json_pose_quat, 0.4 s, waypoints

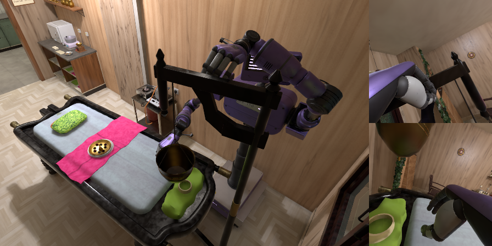R 676 -385 213, 34 25 -90, 93 -19 30, 60, tips 26 38 218, 37 125 219, 7 125 219, -21 126 213, -48 129 191. L 741 -31 1158, 70 -12 -70, -71 -17 -68, 0, tips 26 -71 217, 37 -91 220, 7 -90 218, -22 -92 213, -48 -96 191. Camera 1464 474 1664, -57 -49 -66, -66 75 0
{"right": {"position": [0.676, -0.385, 0.213], "rotation": [0.017, 0.741, 0.635, 0.217], "gripper": 0.060, "thumb": [0.026, 0.038, 0.218], "index": [0.037, 0.125, 0.219], "middle": [0.007, 0.125, 0.219], "ring": [-0.021, 0.126, 0.213], "little": [-0.048, 0.129, 0.191]}, "left": {"position": [0.741, -0.031, 1.158], "rotation": [0.201, -0.690, 0.614, -0.328], "gripper": 0.000, "thumb": [0.026, -0.071, 0.217], "index": [0.037, -0.091, 0.220], "middle": [0.007, -0.090, 0.218], "ring": [-0.022, -0.092, 0.213], "little": [-0.048, -0.096, 0.191]}}

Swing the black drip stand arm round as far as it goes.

{"right": {"thumb": [0.026, 0.039, 0.218], "index": [0.037, 0.125, 0.220], "middle": [0.007, 0.124, 0.219]}, "left": {"position": [0.751, -0.033, 1.158], "rotation": [0.201, -0.688, 0.615, -0.329], "thumb": [0.027, -0.074, 0.217], "index": [0.037, -0.089, 0.219]}}
